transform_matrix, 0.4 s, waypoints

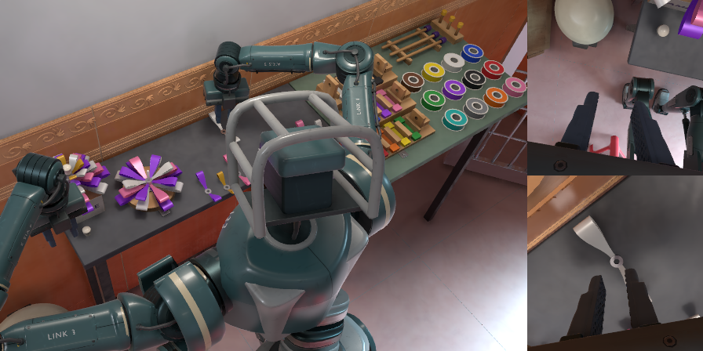R 508 -219 842, -1 1 -100, -41 -91 0, 22. L 340 305 949, 1 0 -100, -6 -100 0, 35. Base. Camera -297 422 1943, 42 -44 -79, -61 -78 11
right matrix: 0.913 -0.407 -0.006 0.508 -0.407 -0.913 0.005 -0.219 -0.008 -0.003 -1.000 0.842; gripper: 0.022
left matrix: 0.998 -0.055 0.007 0.340 -0.055 -0.998 -0.002 0.305 0.007 0.002 -1.000 0.949; gripper: 0.035
base: 0.000 0.000 0.000

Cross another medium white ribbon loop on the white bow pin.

right matrix: 0.928 -0.373 -0.005 0.508 -0.373 -0.928 0.003 -0.222 -0.006 -0.001 -1.000 0.797
